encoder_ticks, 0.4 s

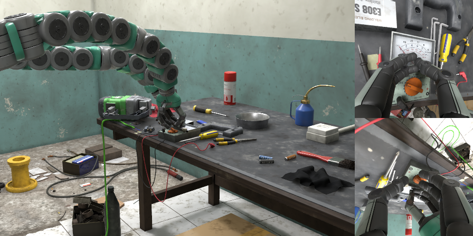R joints 2 26 -7 8 15 17 -121, 892 -46 77, 31 22 -92, -58 81 0, 19, tips 0 -19 146, 12 17 147, -12 17 147. L joints -6 33 -2 -1 11 19 107, 977 14 49, 47 -25 -85, 12 -93 34, 0, tips 0 10 145, 12 -2 146, -12 3 140. Camera -92 -1377 530, 58 77 -25, 80 -61 -1
2072,2343,1970,2137,2219,2239,670,19,0,-19,146,12,17,147,-12,17,147,1979,2421,2028,2036,2178,2259,3269,0,0,10,145,12,-2,146,-12,3,140

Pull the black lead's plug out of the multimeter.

2099,2347,1934,2131,2271,2247,567,19,0,-18,146,12,18,147,-12,18,146,1978,2423,2028,2036,2177,2257,3269,0,0,7,145,12,-2,146,-12,-6,146
